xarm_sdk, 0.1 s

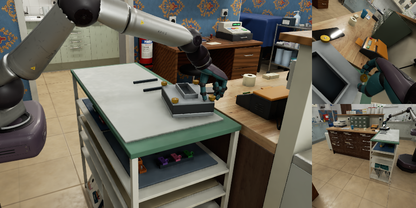R 728 -57 940, -2 -1 -100, 100 2 -2, 32, tips 15 23 124, 24 70 125, 6 70 125, -10 40 65, -21 39 58. Base. Camera 217 -825 1294, 33 86 -40, 93 -36 2
arm.set_servo_cartesian([727.8, -57.3, 940.2, -178.8, 0.3, 91.3])
arm.set_gripper_position(281)
arm.move_thumb(14.8, 23.4, 124.1)
arm.move_index(23.9, 70.1, 125.5)
arm.move_middle(6.2, 70.2, 125.4)
arm.move_ring(-9.7, 40.4, 64.6)
arm.move_little(-21.5, 39.0, 57.5)
base.move(0.0, 0.0, 0.0)

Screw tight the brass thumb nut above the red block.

arm.set_servo_cartesian([729.5, -62.4, 943.4, -180.2, -0.4, 120.3])
arm.set_gripper_position(284)
arm.move_thumb(14.7, 23.1, 124.2)
arm.move_index(23.5, 69.5, 125.5)
arm.move_middle(6.2, 70.0, 125.4)
arm.move_ring(-9.8, 40.5, 66.0)
arm.move_little(-21.5, 39.0, 59.5)
